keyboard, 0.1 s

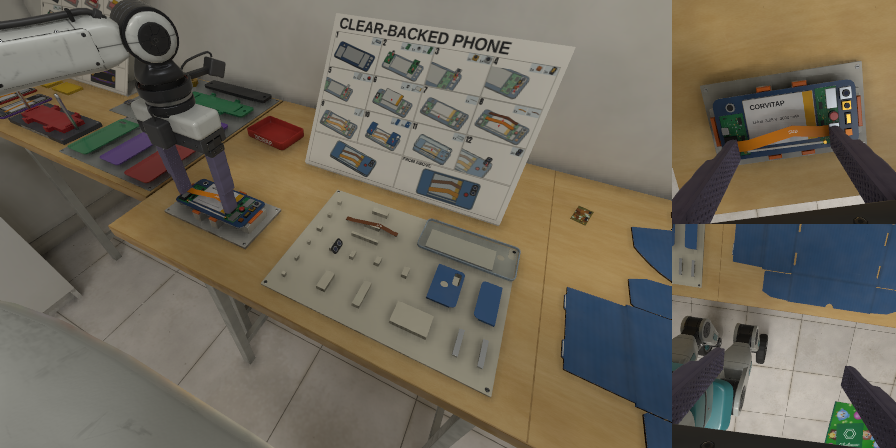R 367 87 -39, 0 100 0, 88 0 -47, 128. L -232 380 442, 0 100 0, 88 0 -47, 97. Base. Head 28 46. Camera 1286, 0 72 70, 100 0 0

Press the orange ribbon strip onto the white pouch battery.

L> f3 w1 x3
